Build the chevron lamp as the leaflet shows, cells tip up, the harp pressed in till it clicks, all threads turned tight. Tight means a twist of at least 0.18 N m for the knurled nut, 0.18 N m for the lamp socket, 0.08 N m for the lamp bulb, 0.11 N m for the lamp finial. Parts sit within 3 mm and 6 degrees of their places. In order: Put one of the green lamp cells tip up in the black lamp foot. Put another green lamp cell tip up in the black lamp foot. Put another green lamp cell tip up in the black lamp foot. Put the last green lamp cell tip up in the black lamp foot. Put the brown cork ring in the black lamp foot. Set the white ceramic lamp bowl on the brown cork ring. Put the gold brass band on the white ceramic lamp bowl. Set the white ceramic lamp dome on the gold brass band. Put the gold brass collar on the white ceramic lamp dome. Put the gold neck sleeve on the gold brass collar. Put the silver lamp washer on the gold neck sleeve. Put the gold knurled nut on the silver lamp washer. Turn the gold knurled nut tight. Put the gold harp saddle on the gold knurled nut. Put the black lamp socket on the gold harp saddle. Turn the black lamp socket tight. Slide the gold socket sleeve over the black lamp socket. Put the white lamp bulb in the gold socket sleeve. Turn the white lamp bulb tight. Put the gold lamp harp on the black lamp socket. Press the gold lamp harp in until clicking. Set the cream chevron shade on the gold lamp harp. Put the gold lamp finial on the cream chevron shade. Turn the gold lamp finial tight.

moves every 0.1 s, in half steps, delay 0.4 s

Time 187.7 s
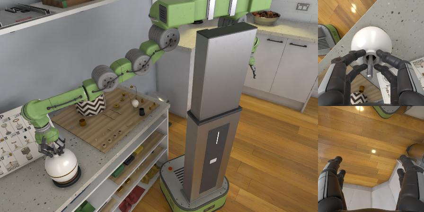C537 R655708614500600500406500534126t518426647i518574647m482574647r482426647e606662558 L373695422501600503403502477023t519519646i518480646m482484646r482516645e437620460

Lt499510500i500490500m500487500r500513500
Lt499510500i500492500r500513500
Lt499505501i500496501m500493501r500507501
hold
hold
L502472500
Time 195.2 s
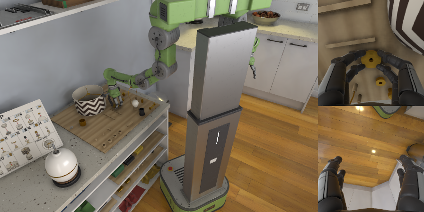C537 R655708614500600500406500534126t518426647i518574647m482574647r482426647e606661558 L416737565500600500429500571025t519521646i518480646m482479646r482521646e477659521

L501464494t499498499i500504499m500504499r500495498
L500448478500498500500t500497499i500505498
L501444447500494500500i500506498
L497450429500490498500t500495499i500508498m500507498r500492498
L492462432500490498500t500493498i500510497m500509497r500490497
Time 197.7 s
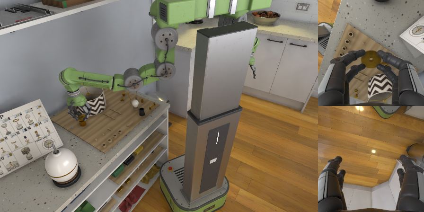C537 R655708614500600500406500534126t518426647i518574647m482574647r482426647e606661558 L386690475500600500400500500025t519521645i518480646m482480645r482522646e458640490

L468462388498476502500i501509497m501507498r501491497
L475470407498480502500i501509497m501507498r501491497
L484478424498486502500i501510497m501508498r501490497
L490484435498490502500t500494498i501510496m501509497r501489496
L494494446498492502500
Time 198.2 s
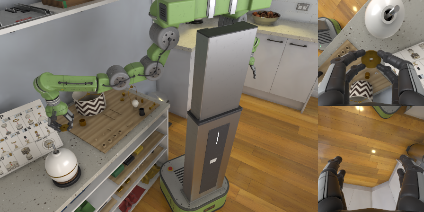C537 R655708614500600500406500534126t518426647i518574647m482574647r482426647e606661558 L376678442501600501404501473025t518521645i518480646m482479645r482522646e444625472

L498508458498494502500
L499514474t499493498i501511497m501510497r501489497
L500508490i501512497m501510497r501488497
Lt499494498i501510497m501508497r501490497
Lt500496499i501507498m501505499r501493498
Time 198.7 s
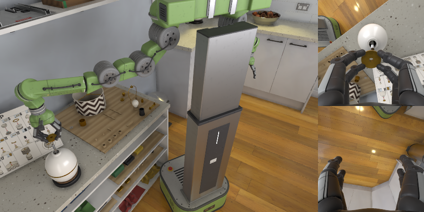C537 R655708614500600500406500534126t518426647i518574647m482574647r482426647e606661558 L373675424501600501408501462025t519521645i518480645m482480645r482522645e438616462

Li501506498m501505499r501493498
Lt500497499i501506498m501505499r501494498
Li501506498m501505499r501494498
L504498501i501506498m501505498r501494498
Li501506498m501505498r501494498
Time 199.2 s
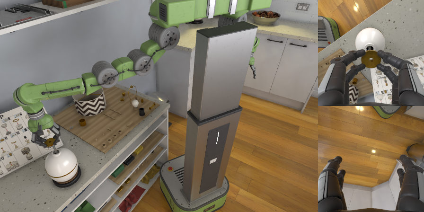C537 R655708614500600500406500534126t518426647i518574647m482574647r482426647e606661558 L372677421500600500408500461025t518521645i518480646m482479645r482522646e438616462

Li501506498m501505499r501494498
L502496502t499496499i501507498m501505499r501493498
Lt499495499i501508498m501506499r501492498
L502498502498500500500i501508498m501506498r501492498
L506500501494500501500t500496499i501508498m501506498r501492498
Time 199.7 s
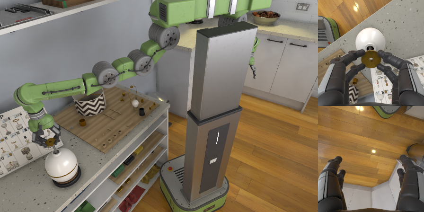C537 R655708614500600500406500534126t518426647i518574647m482574647r482426647e606661558 L373677422500600500408500461026t519521645i518479646m482479645r482522646e439616462

L509502504492500503500i501507498m501506498r501494498
L509506504494500503500t500497499i501506498m501504499r501494498
L504510501i501505498m501503499r501495499
L502512500t499498499i501505498m501503499r501495499
L502510500i501505499m501503499r501495499
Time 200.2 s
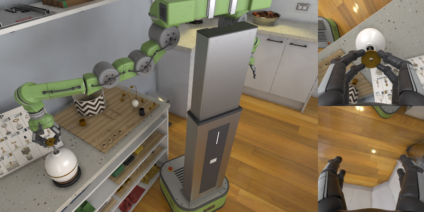C537 R655708614500600500406500534126t518426647i518574647m482574647r482426647e606661558 L373677422499600498408498461026t518521646i518479646m482479645r482522646e440619463

L502506502t500497499i501506498m501504499r501494498
Lt500495499i501507498m501506499r501492498
Li501508498m501507499r501492498
Li501508498m501507499r501492498
L502502500t499497499i501507498m501505498r501494498
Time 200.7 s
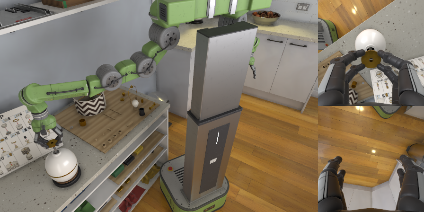C537 R655708614500600500406500534126t518426647i518574647m482574647r482426647e606661558 L374680422499600496408497461026t518522646i518479646m482479645r482522646e441622464

L502516500t499498499i501505499m501503499r501495499
L502534500t500499499i501504499m501502499r501496499
L502542502i501503499m501502499r501497499
L502542502t500497499i501504498m501503499r501495498
L502540500t500495499i501507498m501506499r501493498
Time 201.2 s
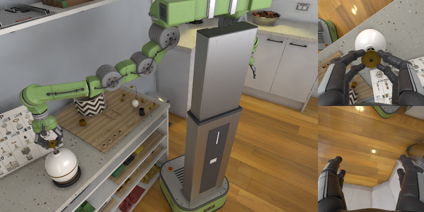C537 R655708614500600500406500534126t518426647i518574647m482574647r482426647e606661558 L374681422499600496408497461026t518522646i518479646m482479646r482522646e441622464

L502534500t500496499i501507498m501505499r501493498
L502518500t500499500i500502500m500502500r500498500
Lt500501500i500499500m500499500r500501500
Lt500502500i500498500m500498500r500502500
Lt500503500i500498500m500498500r500502500
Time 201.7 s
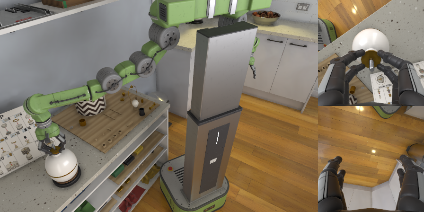C537 R655708614500600500406500534126t518426647i518574647m482574647r482426647e606661558 L374692422499600496408497461026t519521645i518479646m482479646r482522646e441625464

Lt500503500i500497500m500497500r500503500
Lt500506500i500492500m500494500r500506500
Lt500507500i500491500m500492500r500508500
L502498502t500506500m500493500
Lt500504501
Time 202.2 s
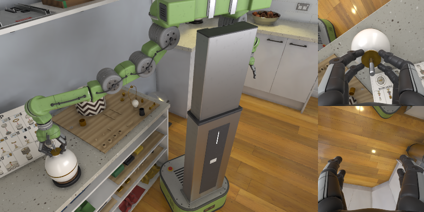C537 R655708614500600500406500534126t518426647i518574647m482574647r482426647e606661558 L374693422498600496408497461032t519524646i518476646m482476646r482525646e441626464

hold
hold
L502472500
L502444500
L502428500
L505434507500500502500
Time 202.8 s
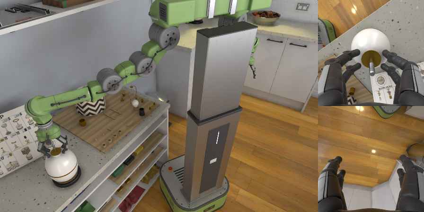C537 R655708614500600500406500534126t518426647i518574647m482574647r482426647e606661558 L374693422498600496408497461049t519533646i518468646m482468646r482533646e441626464

L505456530499504506500
L507482562500508510500t500497500i500502500m500502500r500498500
L509502598501514514500t500495500i500504500m500504500r500496500
L512512624499518518500t500495500i500504500
L514518636499522518500t500495500i500504500m500504500r500496500
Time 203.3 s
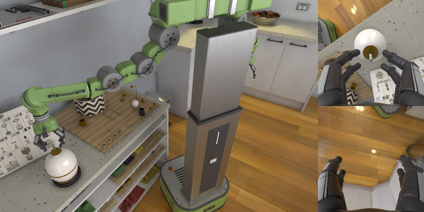C537 R655708614500600500406500534126t518426647i518574647m482574647r482426647e606661558 L374679423496600496408495461049t519533647i518467646m482468646r482533646e443625466

L515518638499524514500t500495500i500504500m500504500r500496500
L512520636498526513500i500504500m500504500r500496500
L512522636497528509500t499500500i500501500m500500501r500499500
L510524636495530507500t500495499i500507499m500506499r500494499
L510522634495532505500t499500500i500501500m500501500r500499500
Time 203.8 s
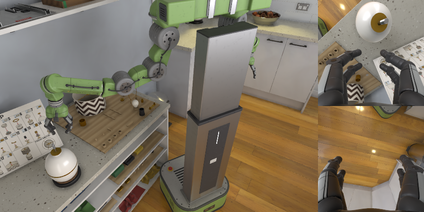C537 R655708614500600500406500534126t518426647i518574647m482574647r482426647e606661558 L376681451481598496405481476038t519526647i518472646m482472646r482529646e457643484

L509522630494532503500t500496499i500504499m500505499r500496499
L509520620494530503500t500502501i500499501m500499501r500500501
L509518598496526501500
L512512577498522500500r500501501
L515508571498520500500t500501500
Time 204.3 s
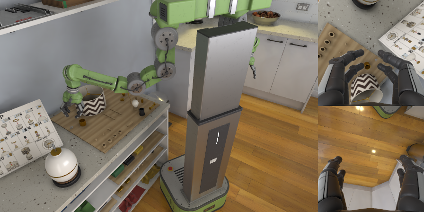C537 R655708614500600500406500534126t518426647i518574647m482574647r482426647e606661558 L378686487473596497404473502029t518522646i518477646m482477646r482524646e468651498

L517506572496520499500
L519506574496522499500
L523506573496522499500
L526508566496522501500
L530512564496520501500
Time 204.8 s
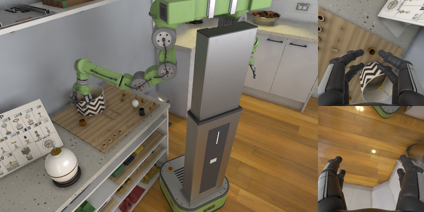C537 R655708614500600500406500534126t518426647i518574647m482574647r482426647e606661558 L381690511472596498407473524032t518524647i518476647m482476647r482524647e472653505

L544520577494526499500
L552522588493530497500
L537514560496522499500
L514504522
hold
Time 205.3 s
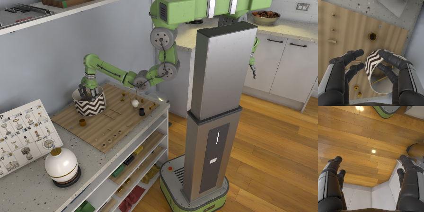C537 R655708614500600500406500534126t518426647i518574647m482574647r482426647e606661558 L387693530472596499413475543032t518524647i518476647m482476647r482524647e477655510

hold
hold
hold
L500500498
L499500496
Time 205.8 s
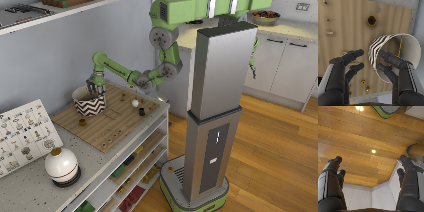C537 R655708614500600500406500534126t518426647i518574647m482574647r482426647e606661558 L394695540472596499419477555032t518524647i518476647m482476647r482524647e479656512

L499500496
hold
hold
L528510544495514497500
L555522590493530495500
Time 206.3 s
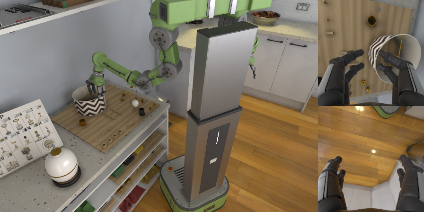C537 R655708614500600500406500534126t518426647i518574647m482574647r482426647e606661558 L393695540472596499419477555032t518524647i518476647m482476647r482524647e479656512

L561526601493532495500
L554522586495526495500
L544518565495520497500
L539516548497518496500
L548514542499516494500
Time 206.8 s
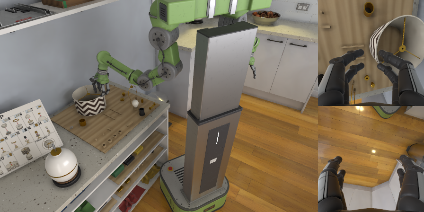C537 R655708614500600500406500534126t518426647i518574647m482574647r482426647e606661558 L402699554475597499428482567032t518524647i518476647m482476647r482524647e481656515

L560514540499516492500
L562510527499514494500
L563506511499510494500
L581502489499506496500
L602502469499506496500
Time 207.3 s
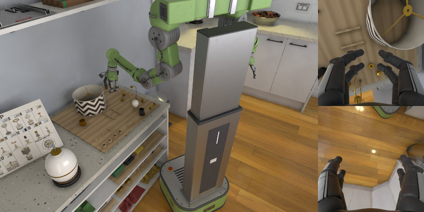C537 R655708614500600500406500534126t518426647i518574647m482574647r482426647e606661558 L415704568479598500440487579032t518524647i518476647m482476647r482524647e484657518

L615508461499506496500
L614516465499506494500
L593524483499508492500
L571532501499508492500
L555538514499508492500
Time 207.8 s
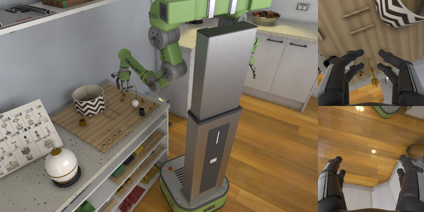C537 R655708614500600500406500534126t518426647i518574647m482574647r482426647e606661558 L438705566482598500445490583032t518524647i518476647m482476647r482524647e498659508

L550540519498508490500
L543536523498508490500
L535536526500506490500
L529546537500508490500
L527552550502508487500
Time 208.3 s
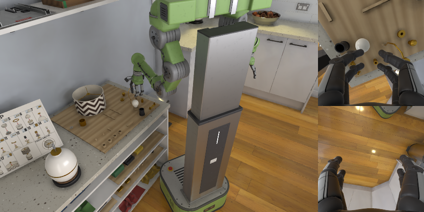C537 R655708614500600500406500534126t518426647i518574647m482574647r482426647e606661558 L457714566488599500451494587032t518524647i518476647m482476647r482524647e504661501

L521546547502508487500
L513534536502506489500
L506518519
hold
L501500496
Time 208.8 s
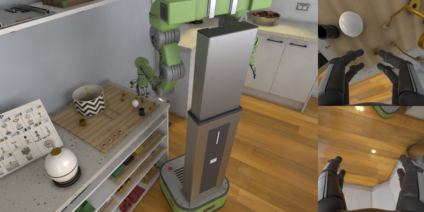C537 R655708614500600500406500534126t518426647i518574647m482574647r482426647e606661558 L466725577497600499457500590032t518524647i518476647m482476647r482524647e500664508

hold
Le498488502
L498508500
L498516500
L500524498
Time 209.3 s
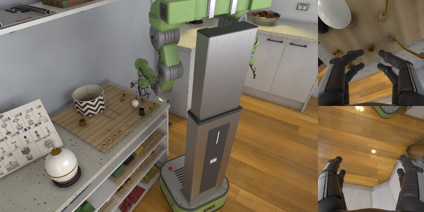C537 R655708614500600500406500534126t518426647i518574647m482574647r482426647e606661558 L467728579500600500458500591032t518524647i518476647m482476647r482524647e500664510

L500524498
L499524496
L501520496
L500512498
hold
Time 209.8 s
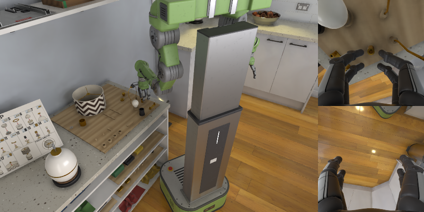C537 R655708614500600500406500534126t518426647i518574647m482574647r482426647e606661558 L466733580500600500458500591032t518524647i518476647m482476647r482524647e499664510

hold
Lt500497500i500503500m500503500r500497500
Lt500494500i500505500m500505500r500495500
Li500505500m500505500r500495500
Lt500494500i500506500m500506500r500495500
Lt500494500i500506500m500506500r500495500
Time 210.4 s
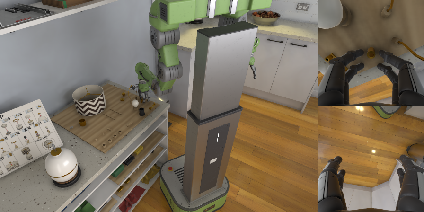C537 R655708614500600500406500534126t518426647i518574647m482574647r482426647e606661558 L467736580500600500458500591031t518523647i518477647m482476647r482523647e499665510

Lt500495500i500506500m500506500r500495500
Lt500499500i500503500m500506500r500495500
Li500501499m500506500r500495500
Lm500506500r500495500
Lm500506500r500495500
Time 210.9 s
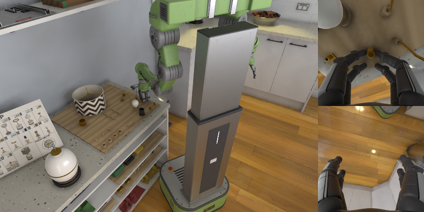C537 R655708614500600500406500534126t518426647i518574647m482574647r482426647e606661558 L467736580500600500458500591015t518515647i518484647m482485647r482516647e499665510

Lm500506500r500495500
Lr500495500
Lt500497499i500503499m500503498r500498499
Lt500493497i500508497m500507495r500493496
Lt500490496i500513495m500512493r500489494
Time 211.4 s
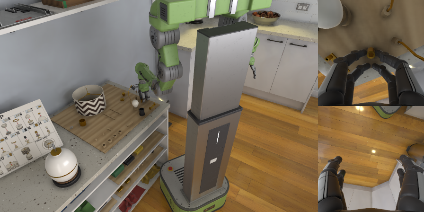C537 R655708614500600500406500534126t518426647i518574647m482574647r482426647e606661558 L467736580500600500458500591016t518516647i518483647m482493647r482509647e499665510

Lt500490496i500515495m500513494r500488494
Li500514495
hold
hold
L499476496
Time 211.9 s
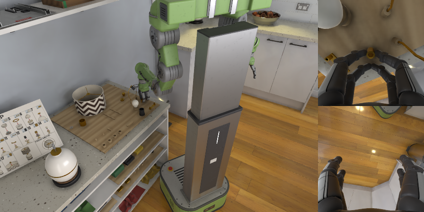C537 R655708614500600500406500534126t518426647i518574647m482574647r482426647e606661558 L467736580500600500458500591012t518513646i518485646m482495646r482507646e499665510

L497450492
L486430476501496506500
L475422462500492510500
L470426457500490510500
L467434463500490510500
L462446470499490508500
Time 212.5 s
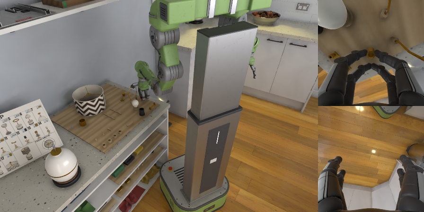C537 R655708614500600500406500534126t518426647i518574647m482574647r482426647e606661558 L466729579499600501458499591012t518513646i518485646m482496646r482507646e500663508

L453456478499490508500
L428460483499488508500
L400460487502486510500
L381472503502486510500
L378488520501488508500
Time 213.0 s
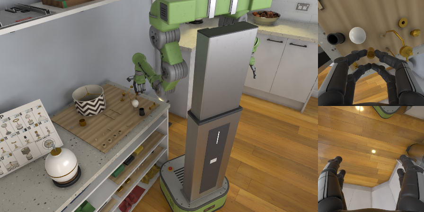C537 R655708614500600500406500534126t518426647i518574647m482574647r482426647e606661558 L457712570490600501450494586012t518513646i518485646m482496646r482507646e502660504

L387494524501490506500
L401492516501490506500
L425490499503488506500
L444486484503488506500
L452480470503486508500
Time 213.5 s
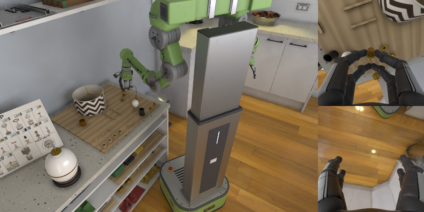C537 R655708614499600500406500534126t518426647i518574647m482574647r482426647e606661558 L430705571483599501441489580012t518513646i518485646m482496646r482507646e490658516

L452476462505482507500
L456476457505480505500
L456474449505478505500
L451466430507472505500
L445458410509464504500
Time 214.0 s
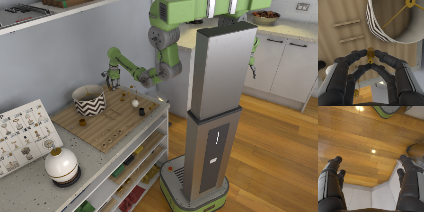C537 R655708614500600500406500534126t518426647i518574647m482574647r482426647e606661558 L412701568479598501433485573012t518513646i518485646m482496646r482507646e482656519

L447460408509464503500
L453464419508466501500
L464472435506472501500
L473478452504480501500
L487486474
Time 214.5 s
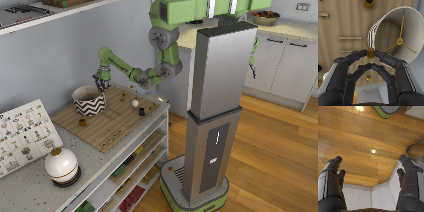C537 R655708614500600500406500534126t518426647i518574647m482574647r482426647e606661558 L399693551475597502417478552012t518513646i518485646m482496646r482507646e479654514

L496494491500496500500
L502500498498498500500
hold
hold
L487480460504486501500
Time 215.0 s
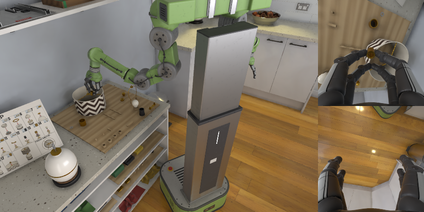C537 R655708614500600500406500534126t518426647i518574647m482574647r482426647e606661558 L391687538474597502410475535012t518513646i518485646m482496646r482507646e475653512

L472464422508470501500
L468458410510466500500
L471464420508470499500
L478470433506474499500
L485474440504478499500
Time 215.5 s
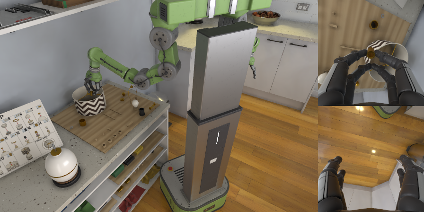C537 R655708614500600500406500534126t518426647i518574647m482574647r482426647e606661558 L389685533474596501407474528012t518513646i518485646m482496646r482507646e474652510

L489468425506474499500
L487458403508466499500
L485452385510462498500
L486450377509462496500
L489454382507464495500
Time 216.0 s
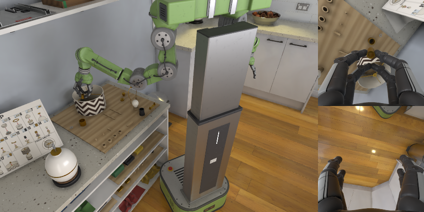C537 R655708614500600500406500534126t518426647i518574647m482574647r482426647e606661558 L383677514474597501403474502012t518513646i518485646m482496646r482507646e468648505

L489460394505468495500
L493468416505474495500
L495472436503480495500
L495474438501482496500
L495472426503480493500
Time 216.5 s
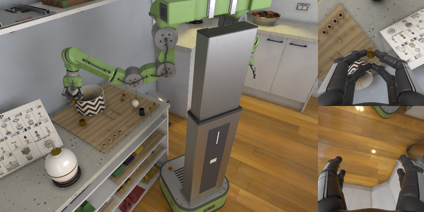C537 R655708614500600500406500534126t518426647i518574647m482574647r482426647e606661558 L380665485477597501408478469012t518513646i518485646m482496646r482507646e460640494

L493466404503476491500
L492458386502474487500
L491458384501474486500
L493462394501478484500
L495470416499484486500t500492497i500514494
